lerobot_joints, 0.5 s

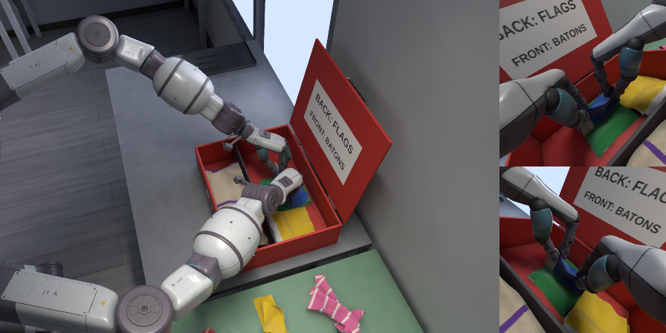R joints 109 32 -92 73 65 -29 34, 981 -64 92, 19 25 -95, 90 35 27, 1, tips 22 44 155, 30 65 156, 6 66 155. L joints 130 22 -132 72 63 -9 68, 987 30 97, 19 -24 -95, -90 35 -27, 0, tips 23 -46 154, 30 -66 156, 6 -62 155. Torso joints 407. Base. Camera 601 -808 1254, 20 59 -78, 95 -32 0
{"right_j1.pos": 108.8, "right_j2.pos": 32.5, "right_j3.pos": -91.8, "right_j4.pos": 73.2, "right_j5.pos": 64.6, "right_j6.pos": -28.6, "right_j7.pos": 34.4, "right_grip.pos": 1, "right_thumb_x.pos": 21.8, "right_thumb_y.pos": 44.0, "right_thumb_z.pos": 154.7, "right_index_x.pos": 29.6, "right_index_y.pos": 64.7, "right_index_z.pos": 155.5, "right_middle_x.pos": 6.0, "right_middle_y.pos": 65.8, "right_middle_z.pos": 155.3, "left_j1.pos": 130.4, "left_j2.pos": 21.6, "left_j3.pos": -131.8, "left_j4.pos": 71.6, "left_j5.pos": 62.7, "left_j6.pos": -9.2, "left_j7.pos": 67.7, "left_grip.pos": 0, "left_thumb_x.pos": 22.9, "left_thumb_y.pos": -45.6, "left_thumb_z.pos": 153.6, "left_index_x.pos": 30.3, "left_index_y.pos": -65.7, "left_index_z.pos": 155.8, "left_middle_x.pos": 6.0, "left_middle_y.pos": -62.2, "left_middle_z.pos": 154.5, "t1.pos": 407.1, "forward.pos": 0.0, "left.pos": 0.0, "turn_left.pos": 0.0}

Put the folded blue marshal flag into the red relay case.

{"right_j1.pos": 109.1, "right_j2.pos": 32.3, "right_j3.pos": -92.0, "right_j4.pos": 72.9, "right_j5.pos": 65.6, "right_j6.pos": -29.1, "right_j7.pos": 33.5, "right_grip.pos": 0, "right_thumb_x.pos": 21.9, "right_thumb_y.pos": 59.7, "right_thumb_z.pos": 150.2, "right_index_x.pos": 29.2, "right_index_y.pos": 54.0, "right_index_z.pos": 151.8, "right_middle_x.pos": 6.3, "right_middle_y.pos": 61.7, "right_middle_z.pos": 153.2, "left_j1.pos": 131.7, "left_j2.pos": 20.5, "left_j3.pos": -134.4, "left_j4.pos": 71.7, "left_j5.pos": 65.7, "left_j6.pos": -8.5, "left_j7.pos": 66.9, "left_grip.pos": 0, "left_thumb_x.pos": 22.5, "left_thumb_y.pos": -57.1, "left_thumb_z.pos": 150.2, "left_index_x.pos": 29.4, "left_index_y.pos": -54.8, "left_index_z.pos": 151.9, "left_middle_x.pos": 6.3, "left_middle_y.pos": -58.6, "left_middle_z.pos": 152.7, "t1.pos": 407.0, "forward.pos": -0.2, "left.pos": 0.1, "turn_left.pos": 0.0}
